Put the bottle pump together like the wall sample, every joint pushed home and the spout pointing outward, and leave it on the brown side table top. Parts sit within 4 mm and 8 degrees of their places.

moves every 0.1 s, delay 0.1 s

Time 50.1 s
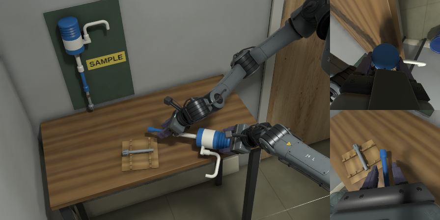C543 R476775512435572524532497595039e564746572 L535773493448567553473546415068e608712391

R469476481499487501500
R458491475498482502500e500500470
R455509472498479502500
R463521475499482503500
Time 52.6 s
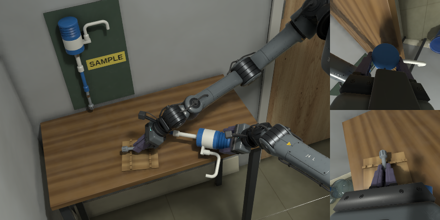C543 R451781498428570498496499600010e562743555 L535773493448567553473546415068e608712391

R480487541512516496500
R482497544514517496500
R488502540513516497500
R494503533511513497500
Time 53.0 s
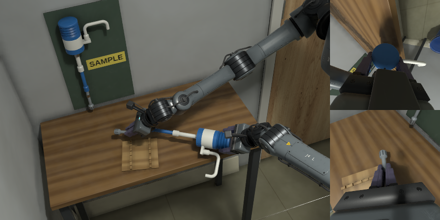C543 R442777516435571527518480596010e555731551 L535773493448567553473546415068e608712391

R502502521508509498500
R507501509505505499500
R506501503502503500500
hold
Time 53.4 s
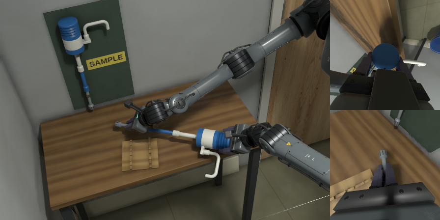C543 R443778524441569541529470591010e553725546 L535773493448567553473546415068e608712391

R500500499 L499499500
hold
R500500500
hold
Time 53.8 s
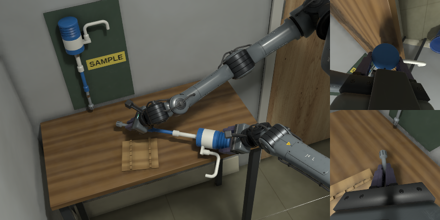C543 R444778524441569542529470591010e553725546 L535773493448567553473546415068e607712391

R501500500
R507500498500500499500
R513501497
R513501497
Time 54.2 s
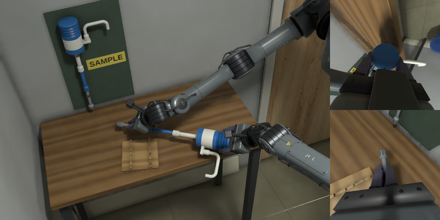C543 R446778523441569541529470591010e553727547 L535773493448567553473546415068e607712391

R510500498
R507500497500499499500 L499499500
R506500496 L498499500500499501500
R507500497 L497499501
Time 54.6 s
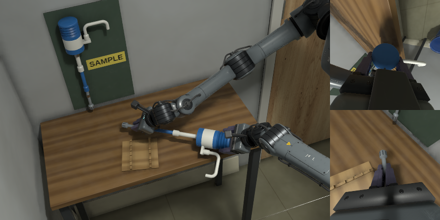C543 R450778522441570541528470591010e555731552 L535773493448567553473546415068e607712391

R507501496500501499500 L496498501500499501500
R508501495 L494497501500499502500
R509500493 L491496501
R509500494
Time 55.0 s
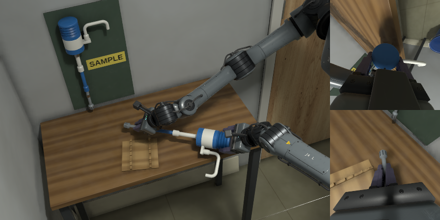C543 R452778521441569542529470591010e555733553 L535773493448568552474545415068e607712391

R507498494500499498500
R503496495500499499500 L493498501
R500495498500500501500 L497500499501499502500
R498496500 L500501499501500501500
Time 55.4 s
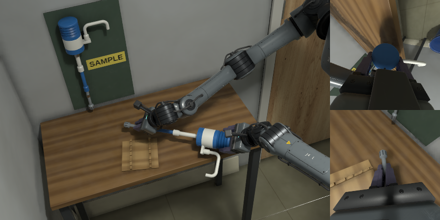C543 R452777521441569542529470591010e555733554 L535773493448567552473545415068e607712391

R497496501500500501500 L502502500500500500500
R498497501 L501501500
R500498501 L501500500500500499500
R500500500
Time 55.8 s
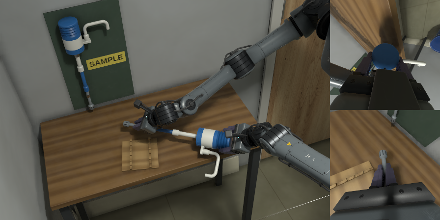C543 R451776522439567542530470591010e555733554 L535773493447567553473545415068e608713391

L500500499
hold
hold
R500500500500500500529
hold
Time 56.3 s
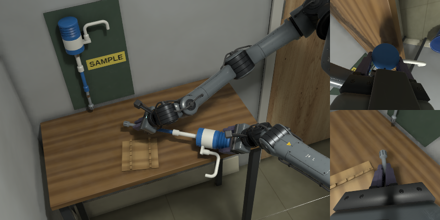C543 R451776521439567542530470591010e555733554 L535773493448567553473546415068e608712391

hold
hold
hold
hold
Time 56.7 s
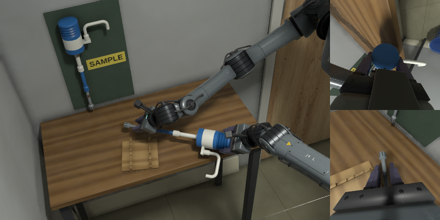C543 R452776521439567542530470591034e555733554 L535773493448568552474546415068e607712391

R500498500
R499489497
R496478494500499499500 L500499503
R494471494499495499500 L502498518498502501500
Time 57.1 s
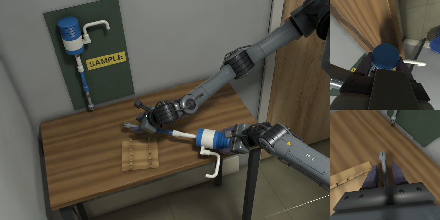C543 R451774521439567542530470591039e555732554 L535773493448568552474546415068e607712391

R493473497499490498500e500501511 L505497534495505502500
R494492510499480497500e509519526 L507495544493507502500e470492532
R496513520499471497500e519533542 L508494545491507502500
R497526530499468499500e524534550 L506493544489506505500
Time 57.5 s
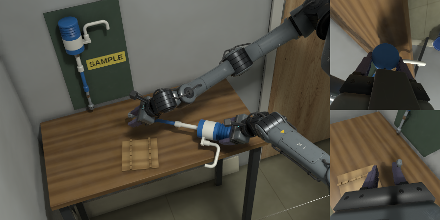C543 R449764519437569534518471594039e555734560 L536773503450570551469541414068e599711400

R498528533499469500500e521524549 L504496544489504507500
R499525529499477500500e515512540 L500503543490500509500
R499518521499486501500 L498511541491496511500
R500511510 L498521525494496508500
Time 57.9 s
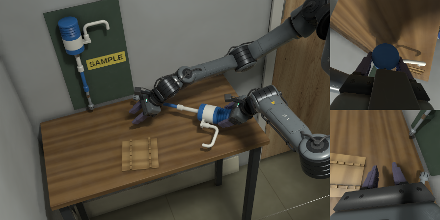C543 R448776533429571501472471592039e563744579 L538771525447574541461522411068e586708421

R501505503499498500500 L500526509
L500522499499500501500
L499514498500500501500
L499507500
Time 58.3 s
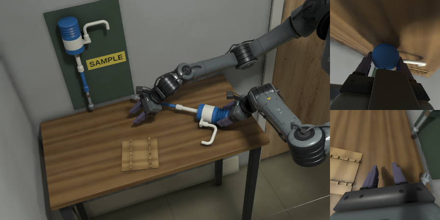C543 R448779536429570496467472590039e564745582 L538781531440572535462513408068e584713431

hold
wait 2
L500501499500500500518
hold
hold
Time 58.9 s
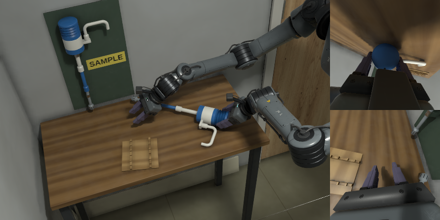C543 R447779536429570496467472590039e564745582 L537782531440572535463514408068e585713431

hold
L500500500
hold
L501494500
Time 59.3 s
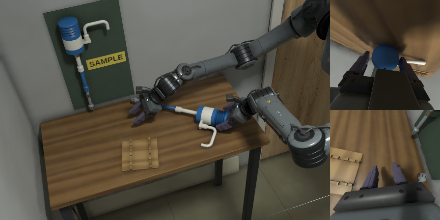C543 R447779536429570496467472590039e564745582 L537783531440572535463514408086e585713431

L504485498
L507472495
L510460494e497483494
L511457493
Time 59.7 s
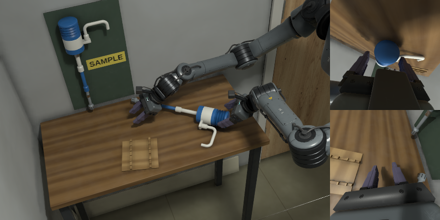C543 R447779536429570496467472590039e564745582 L539776530440572535463514408086e584711429

L510462494
L507471495
L504481497
L502490499
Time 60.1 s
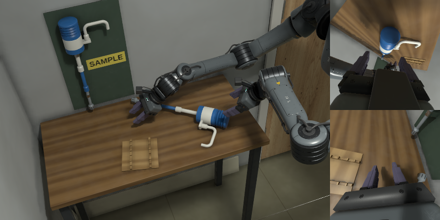C543 R447779536429570496467472590039e564745582 L543760528440572535462514408086e583704427

hold
L501499500
hold
hold
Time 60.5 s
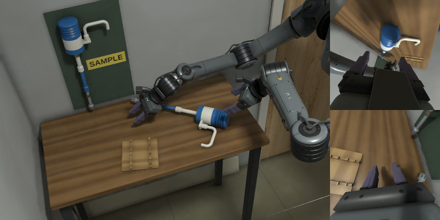C543 R447779536429570496467472590039e564745582 L544757527440572535463514408086e583702428

hold
hold
hold
hold
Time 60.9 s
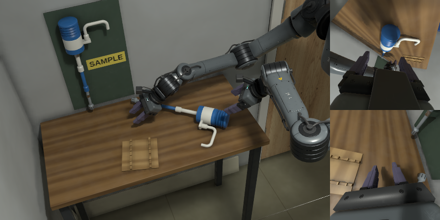C543 R447779536429570496467472590039e564744582 L544757527440572535463514408086e583702428

hold
hold
hold
hold
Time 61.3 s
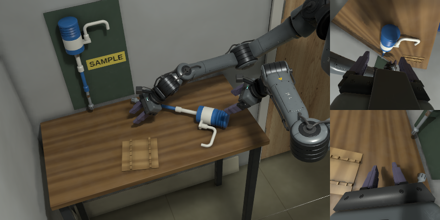C543 R447779536429570496467472590039e564744582 L544757527440572535463514408086e583702428

done
